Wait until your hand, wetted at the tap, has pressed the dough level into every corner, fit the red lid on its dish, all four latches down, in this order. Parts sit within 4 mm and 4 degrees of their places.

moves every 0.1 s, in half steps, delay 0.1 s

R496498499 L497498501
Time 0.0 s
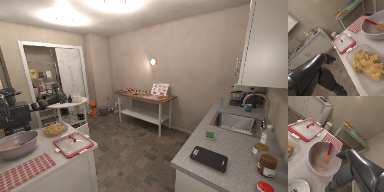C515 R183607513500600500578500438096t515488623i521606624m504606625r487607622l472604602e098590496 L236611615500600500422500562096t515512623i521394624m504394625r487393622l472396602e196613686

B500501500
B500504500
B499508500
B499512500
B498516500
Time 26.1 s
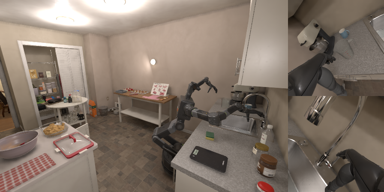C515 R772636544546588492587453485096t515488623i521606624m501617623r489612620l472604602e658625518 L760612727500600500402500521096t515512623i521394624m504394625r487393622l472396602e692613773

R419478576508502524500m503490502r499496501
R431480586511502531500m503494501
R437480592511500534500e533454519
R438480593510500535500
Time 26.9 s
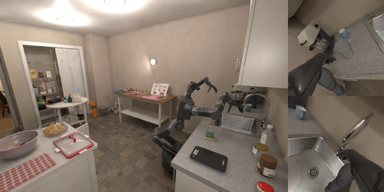C515 R744629576512599504597489480096t515488623i521606624m504607625r488607621l472604602e664612523 L759612727500600500402500521096t515512623i521394624m504394625r487393622l472396602e691612774

hold
R494496501
R498498496502500501500
hold
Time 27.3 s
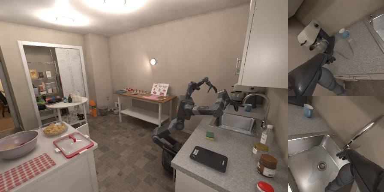C515 R739628583502600506598500480096t515488623i521606624m504607625r488607621l472604602e668609527 L760612727500600500402500521096t515512623i521394624m504394625r487393622l472396602e691612774

hold
Rt521512500i500499500m500487500r499492501
Rt521519501
Rt519534502i500498500r500492501
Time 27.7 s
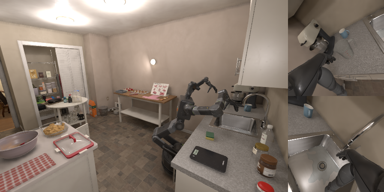C515 R739628583501600507598500480096t519490624i521606624m504604625r488605622l472604602e668609527 L760611727500600500402500521096t515512623i521394624m504394625r487393622l472396602e691612774

Rt511538498i500496501r500494500
Rt508541491i500494501r500495499
Rt505541484i500494501
Rt501537480i500495500
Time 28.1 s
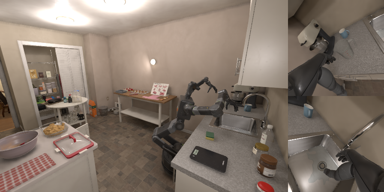C515 R739628583501600507598500480050t541533623i521601625m504594625r487595622l472604602e668609527 L760611727500600500402500521096t515512623i521394624m504394625r487393622l472396602e691612774

Rt497532477i500495500
Rt497521483i500496500
hold
Rt503504495
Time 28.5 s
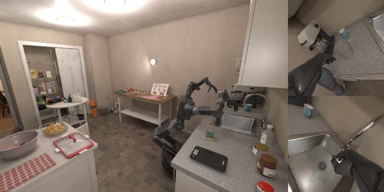C515 R739628583501600507598500480004t542575598i521594625m504594625r487594621l472604602e668609527 L760611727500600500402500521096t515512623i521394624m504394625r487393622l472396602e691612774

Rt512503492
Rt514503491
Rt513504489
Rt509504489 B497499496
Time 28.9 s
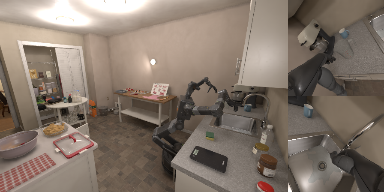C515 R739628583501600507598500480000t551580589i521593625m504594625r487594621l472601604e668609527 L760611727500600500402500521096t515512623i521394624m504394625r487393622l472396602e691612774

Rt506504492 B490496487
Rt503502495 B481493476
Rt502502497 B472490466
Rt501501497 B464488456
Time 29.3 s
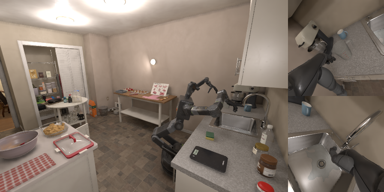C515 R733629579501600506597501477000t561585578i521593625m504594625r487594621l472601604e660609525 L759612722499600500403500524096t515512623i521394624m504394625r487393622l472396602e691612771

Rt501501498 B457485447
Rt501501498 B451483438
B445482431
B440481425
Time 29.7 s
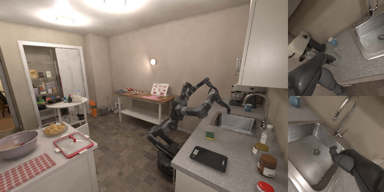C515 R703628563502600506593500463000t562586575i521593625m504594625r487594621l472602603e623609519 L749611701500600500407500538096t515512623i521394624m504394625r487393622l472396602e690612759

Rt499500499 B436480420
R496496502 B433480417
B431479415
Rt501500500 B431479414
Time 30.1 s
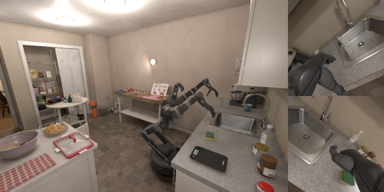C515 R654628546504600506582500443000t562586574i521593625m504594625r487594621l472602603e567609522 L730611671500600500418500557096t515512623i521394624m504394625r487393622l472396602e685612741

B432479416
B434480419
B437480422
B441482425
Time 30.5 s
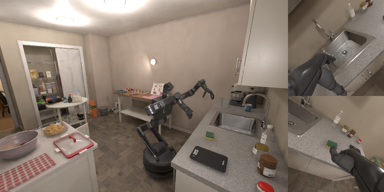C515 R598628541505600505566500425000t563586574i521593625m504594625r487594621l472602603e508609539 L701611644500600500434500575096t515512623i521394624m504394625r487393622l472396602e675612723

B446483432
B452484440
B458485447
B465488456
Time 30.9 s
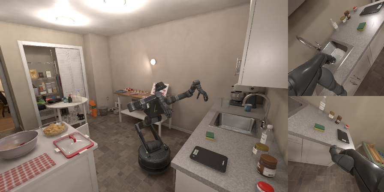C515 R553628548506600504550500414000t563586574i521593625m504594625r487594621l472603603e464609563 L674611628500600500450500587096t515512623i521394624m504394625r487393622l472396602e664612710

Rt500500499 B472490465
Rt499500499 B481493477
B490496488
B497498494
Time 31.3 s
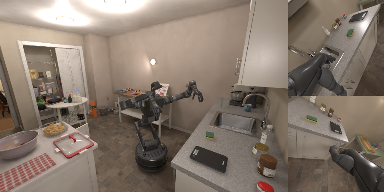C515 R530628555507600503541500409000t562586573i521593625m504594625r487594621l472603603e443609579 L659611622500600500460500591096t515512623i521394624m504394625r487393622l472396602e657612704

Rt501500500 B502494492
B504487485
B506478476
B507471467
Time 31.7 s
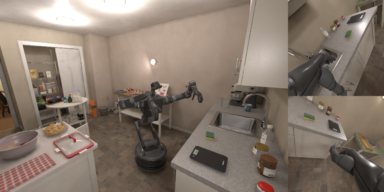C515 R525628554506600503539500408000t563586573i521593625m504594625r487594621l472603603e438609580 L656612617499600500462500593096t515512623i521394624m504394625r487393622l472396602e655612699

Rt500500501 B508463458
B509457451
B510451445
B511446437
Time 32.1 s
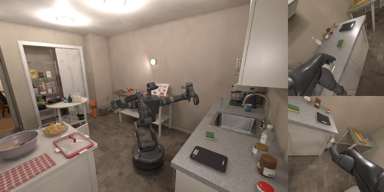C515 R497628545507600502528500404000t563586574i521593625m504594625r487594621l472603603e414609582 L634611594500600500473500596096t515512623i521394624m504394625r487393622l472396602e644612676

B511440431
Rt500500499 B512435426
Rt499501499 B512432422
B513430419
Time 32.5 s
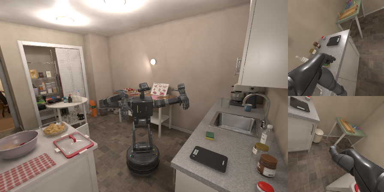C515 R450628540507600501509500400000t563586574i521593625m504594625r487594621l472604602e375609591 L594612561500600500492500600096t515512623i521394624m504394625r487393622l472396602e619612640

Rt499500499 B513427416
Rt501500499 B513425415
B513424413
Rt501500500 B513426415
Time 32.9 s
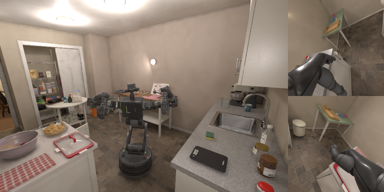C515 R392628545507600499485500401000t562587572i521593625m504594625r487594621l472604602e331609613 L537612531500600500515500599096t515512623i521394624m504394625r487393622l472396602e579612602

B513427416
Rt500500501 B513429419
Rt500500501 B513430421
B512433424
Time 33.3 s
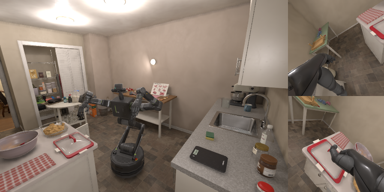C515 R335628564506600498462500407000t563587573i521593625m504594625r487594621l472605602e293609644 L473611517500600500539500592096t515512623i521394624m504394625r487393622l472396602e531612575

B512438429
B511442434
B510449442
B509454447
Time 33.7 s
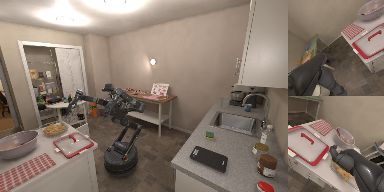C515 R291628591506600496444500417000t563587573i521593625m504594625r487594621l472605602e267609678 L416611517500600500557500582096t515512623i521394624m504394625r487393622l472396602e486612562

Rt499500499 B508462455
B507468462
B506475472
Rt501500500 B504482480
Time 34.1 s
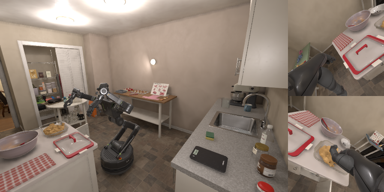C515 R266628614505600495433500426000t562587573i521593625m504594625r487594621l472604602e254609703 L380611523500600500567500574096t515512623i521394624m504394625r487393622l472396602e455612558

B502490489
hold
hold
Rt500500501
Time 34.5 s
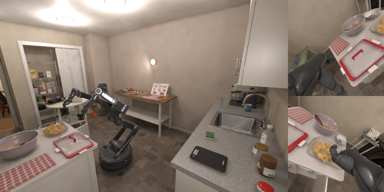C515 R260628621505600495430500428000t563587573i521593625m504594625r487594621l472604602e250609710 L369611526500600500570500571096t515512623i521394624m504394625r487393622l472396602e446612558

hold
hold
hold
hold
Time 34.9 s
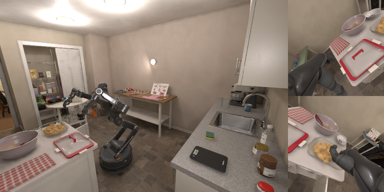C515 R260628620505600495430500428000t563587574i521593625m504594625r487594621l472605602e250609710 L370612525500600500570500571096t515512623i521394624m504394625r487393622l472396602e446612558

Rt500500499
hold
Rt499500499
hold
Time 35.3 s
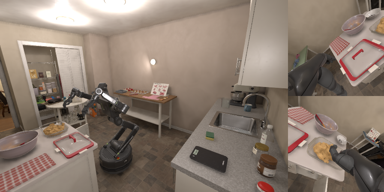C515 R260628620505600495430500428000t563587573i521593625m504594625r487594621l472604602e250609710 L370611525500600500570500571096t515512623i521394624m504394625r487393622l472396602e446612558

Rt500500499 B503498500
B513493498
B527485496
B540479494
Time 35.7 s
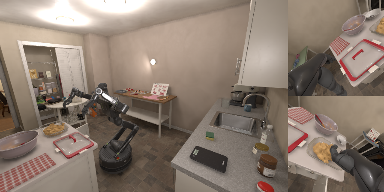C515 R259628620505600495430500428000t563587572i521593625m504594625r487594621l472604602e248609710 L369611525499600500570500571096t515512623i521394624m504394625r487393622l472396602e444612557

Rt500500501 B547475494
B546475494
Rt500500502 B538479495
B525486496
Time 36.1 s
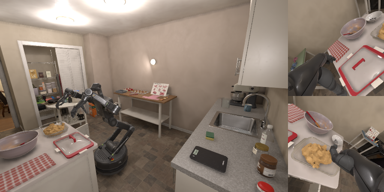C515 R237629616506600495429501430000t563587573i521593625m504594625r487594621l472605602e230609706 L345612519501600500571499570096t515512623i521394624m504394625r487393622l472396602e423612550

hold
hold
Rt500500499
Rt499500499
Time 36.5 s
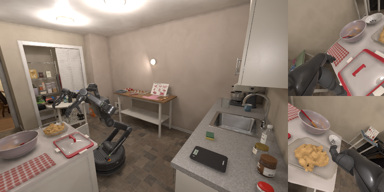C515 R231628616505600495429500430000t563587574i521593625m504594625r487594621l472605602e223609706 L338611518500600500572500570096t515512623i521394624m504394625r487393622l472396602e416612548

Rt499500499
hold
Rt501500499
hold
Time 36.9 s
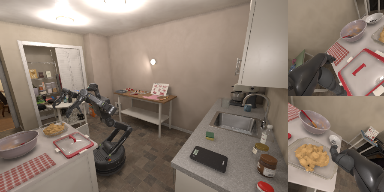C515 R231628615505600495429500430000t562587573i521593625m504594625r487594621l472604602e224609705 L338612517500600500572500570096t515512623i521394624m504394625r487393622l472396602e415612548

Rt501500500
hold
Rt500500501
R508510503t499500501
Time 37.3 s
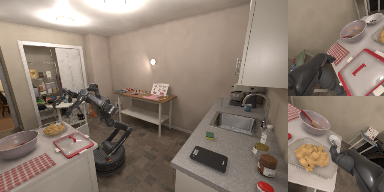C515 R231628615505600495429500430000t563587573i521593625m504594625r487594621l472604602e223609705 L339611517500600500572500570096t515512623i521394624m504394625r487393622l472396602e415612548

R532542502497496501500
R555574503496494502500
R567594504495492504500
R570596503496494502500t500500499
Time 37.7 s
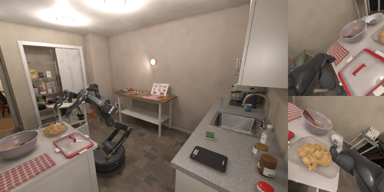C515 R236635615504600494430499429000t562587574i521593625m504594625r487594621l472605602e223612706 L339611517500600500572500570096t515512623i521394624m504394625r487393622l472396602e415612548

R570596503494494501500
R571596501494492501500
R570596503494492501500t499500500e493530474
R561584502496492502500
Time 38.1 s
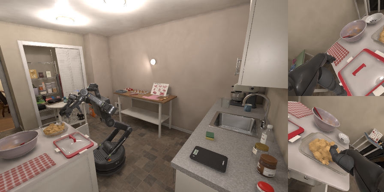C515 R250654615503600491433495426000t562587573i521593625m504594625r487594621l472604602e221618704 L339611517500600500572500570096t515512623i521394624m504394625r487393622l472396602e415612548

R538550504497496501500t501500500
Rt501500501
hold
hold
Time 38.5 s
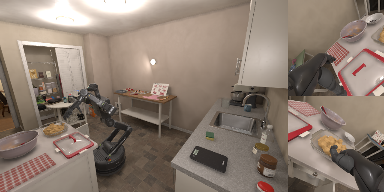C515 R258666615502599489436493424000t563587573i521593625m504594625r487594621l472604602e220622699 L339611517500600500572500570096t515512623i521394624m504394625r487393622l472396602e415612548

R499498502
hold
R498520499
R496550495
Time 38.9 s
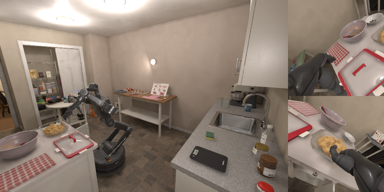C515 R258666615503599489436493424000t563587574i521593625m504594625r487594621l472605602e220622699 L339611517500600500572500570096t515512623i521394624m504394625r487393622l472396602e415612548

R491554489
R483530482t500500499
R478506476
R479500477
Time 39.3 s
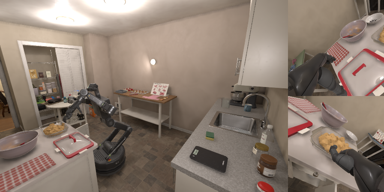C515 R256674612503599489436494424000t563587574i521593625m504594625r487594621l472604602e220627698 L339612517500600500572500570096t515512623i521394624m504394625r487393622l472396602e415612548

R482514481
R486530486
R486530488499508502500
R483518489500520500500
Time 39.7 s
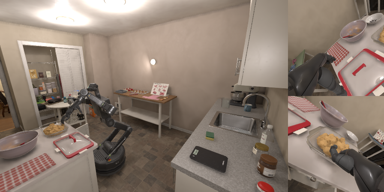C515 R252676608502599489436493424000t563587573i521593625m504592625r487594621l472604602e220629696 L339611517500600500572500570096t515512623i521394624m504394625r487393622l472396602e415612548

R479506488500530500500
R478504486500534500500t500500501
R476502486500534500500
R476502486500534500500
